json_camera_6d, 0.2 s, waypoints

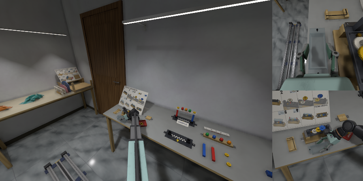R -160 320 1107, -64 42 64, 55 -34 77, 53. Camera 771, 0 -92 -40
{"arm": {"position": [-0.160, 0.320, 1.107], "rotation": [-0.542, -0.840, 0.016, 0.546, -0.338, 0.766], "gripper": 0.053}}

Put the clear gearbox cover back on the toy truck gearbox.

{"arm": {"position": [-0.160, 0.281, 1.090], "rotation": [-0.543, -0.840, 0.017, 0.546, -0.338, 0.766], "gripper": 0.043}}
